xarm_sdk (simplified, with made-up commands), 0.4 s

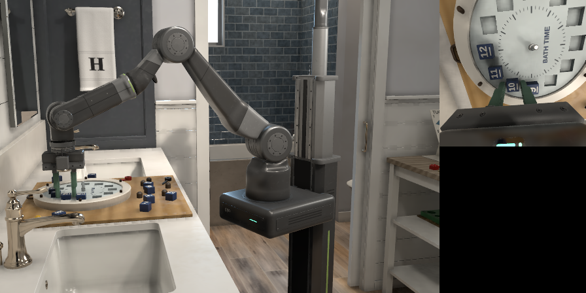R 649 -214 951, 0 0 -100, -91 41 0, 33. Base. Camera 1070 1091 1315, -59 -79 -17, -80 60 0
arm.set_servo_cartesian([648.9, -213.5, 951.4, 179.9, 0.2, -114.2])
arm.set_gripper_position(253)
base.move(0.0, 0.0, 0.0)

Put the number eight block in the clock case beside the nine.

arm.set_servo_cartesian([650.2, -212.0, 972.2, 179.8, 0.2, -113.7])
base.move(-0.1, 0.0, 0.0)
